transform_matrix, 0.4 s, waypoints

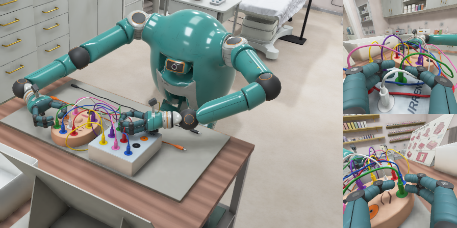R 745 -140 84, 30 95 -6, 94 -31 -13, 17, tips 0 -18 129, 12 16 131, -12 17 131. L 656 50 105, 50 -86 -9, -86 -50 -9, 18, tips 0 18 130, 12 -17 130, -12 -18 131. Base. Camera 1681 721 912, -77 -36 -53, -47 88 9
right matrix: 0.140 0.942 0.304 0.745 0.017 -0.309 0.951 -0.140 0.990 -0.128 -0.059 0.084; gripper: 0.017; thumb: 0.000 -0.018 0.129; index: 0.012 0.016 0.131; middle: -0.012 0.017 0.131
left matrix: -0.032 -0.863 0.504 0.656 -0.125 -0.497 -0.859 0.050 0.992 -0.090 -0.092 0.105; gripper: 0.018; thumb: 0.000 0.018 0.130; index: 0.012 -0.017 0.130; middle: -0.012 -0.018 0.131
base: 0.000 0.000 0.000

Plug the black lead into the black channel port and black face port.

right matrix: 0.183 0.951 0.248 0.708 0.448 -0.305 0.840 -0.196 0.875 -0.043 -0.482 0.169; gripper: 0.018; thumb: 0.000 -0.018 0.130; index: 0.012 0.017 0.131
left matrix: 0.180 -0.728 0.662 0.621 -0.415 -0.666 -0.619 0.094 0.892 -0.163 -0.422 0.188; gripper: 0.017; thumb: 0.000 0.018 0.129; middle: -0.012 -0.017 0.131
